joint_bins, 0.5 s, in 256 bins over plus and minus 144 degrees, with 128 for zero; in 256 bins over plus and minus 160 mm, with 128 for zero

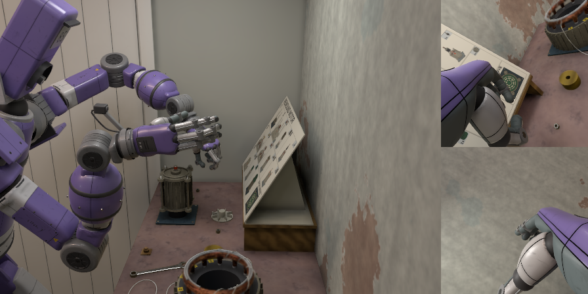R joints 60 -3 15 136 8 -70 79, 545 -237 489, 83 53 18, 52 -85 10, 96, tips 15 -12 123, 21 106 124, 4 106 125, -13 107 122. L joints 140 45 -127 97 107 -27 -8, 583 135 212, 14 -2 -99, -64 76 -10, 13, tips 18 -27 106, 17 -66 108, 7 -43 74, -10 -40 66. Torso joints 448. Base. Camera 525 -1099 747, 7 93 -35, 100 -8 0

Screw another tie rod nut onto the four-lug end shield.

127 128 128 128 128 128 128 255 128 128 128 128 128 128 128 128 128 128 128 128 122 126 134 135 83 116 190 33 128 128 128 128 128 128 128 128 128 128 128 128 129 128 128 128
